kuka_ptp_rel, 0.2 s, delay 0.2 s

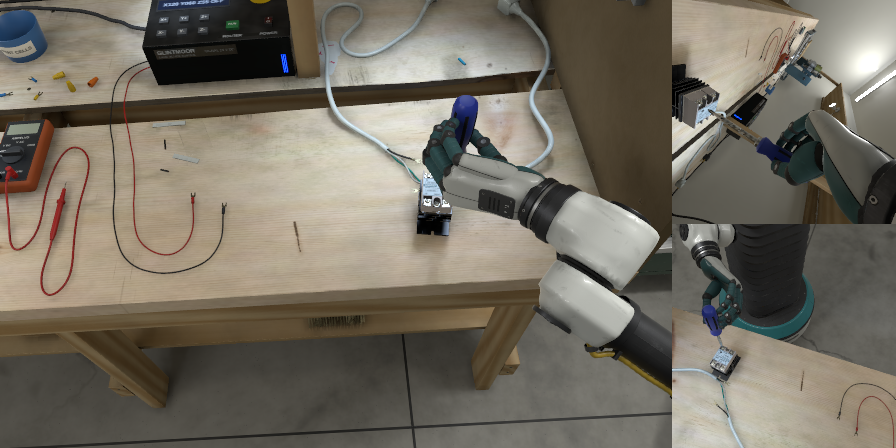R joints -7 23 122 -6 -35 -60, 498 -366 219, 74 -66 -13, 65 75 -8, 20, tips 16 27 125, 22 62 126, 4 63 125, -12 61 121, -26 56 108. Torso joints 426. Camera 275 58 770, 40 -36 -85, -73 -68 -6

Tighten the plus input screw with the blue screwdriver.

PTP_REL {A1 -1.72, A2 3.93, A3 -0.70, A4 3.39, A5 4.20, A6 -0.42}
GRIP(5.5)
